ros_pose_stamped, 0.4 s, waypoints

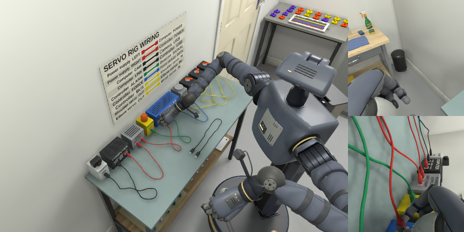R 498 -407 44, 46 -46 -76, 70 71 0, 0, tips 17 36 124, 16 58 125, 6 45 63, -10 43 56, -22 42 51. L 499 262 382, 22 -42 -88, -91 -42 -3, 9, tips 16 -30 124, 15 -64 125, 6 -43 74, -10 -40 66, -22 -39 59. Base. Camera 704 581 1172, -18 -66 -73, -96 27 0
right_pose: {position: {x: 0.4982, y: -0.4068, z: 0.0439}, orientation: {x: 0.355, y: 0.868, z: -0.132, w: 0.322}}
right_gripper: {position: 0.0001}
right_thumb: {thumb_x: 0.0169, thumb_y: 0.0362, thumb_z: 0.1240}
right_index: {index_x: 0.0159, index_y: 0.0576, index_z: 0.1252}
right_middle: {middle_x: 0.0065, middle_y: 0.0450, middle_z: 0.0625}
right_ring: {ring_x: -0.0101, ring_y: 0.0430, ring_z: 0.0557}
right_little: {little_x: -0.0220, little_y: 0.0421, little_z: 0.0507}
left_pose: {position: {x: 0.4986, y: 0.2621, z: 0.3824}, orientation: {x: 0.816, y: -0.525, z: 0.212, w: 0.118}}
left_gripper: {position: 0.0091}
left_thumb: {thumb_x: 0.0156, thumb_y: -0.0295, thumb_z: 0.1239}
left_index: {index_x: 0.0155, index_y: -0.0641, index_z: 0.1252}
left_middle: {middle_x: 0.0061, middle_y: -0.0431, middle_z: 0.0740}
left_ring: {ring_x: -0.0100, ring_y: -0.0401, ring_z: 0.0659}
left_little: {little_x: -0.0216, little_y: -0.0393, little_z: 0.0594}
base: {forward: 0.0000, left: 0.0000, turn_left: 0.000}

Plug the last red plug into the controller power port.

right_pose: {position: {x: 0.5049, y: -0.4166, z: 0.0426}, orientation: {x: 0.355, y: 0.867, z: -0.134, w: 0.323}}
right_gripper: {position: 0.0000}
right_thumb: {thumb_x: 0.0185, thumb_y: 0.0650, thumb_z: 0.1110}
right_index: {index_x: 0.0222, index_y: 0.0289, index_z: 0.1103}
right_middle: {middle_x: 0.0064, middle_y: 0.0452, middle_z: 0.0632}
right_ring: {ring_x: -0.0102, ring_y: 0.0432, ring_z: 0.0556}
right_little: {little_x: -0.0216, little_y: 0.0421, little_z: 0.0506}
left_pose: {position: {x: 0.4999, y: 0.2613, z: 0.3820}, orientation: {x: 0.816, y: -0.525, z: 0.211, w: 0.118}}
left_thumb: {thumb_x: 0.0160, thumb_y: -0.0300, thumb_z: 0.1239}
left_index: {index_x: 0.0154, index_y: -0.0639, index_z: 0.1251}
left_middle: {middle_x: 0.0059, middle_y: -0.0433, middle_z: 0.0736}
left_ring: {ring_x: -0.0100, ring_y: -0.0400, ring_z: 0.0655}
left_little: {little_x: -0.0214, little_y: -0.0392, little_z: 0.0596}
base: {forward: 0.0001, left: 0.0000, turn_left: 0.000}
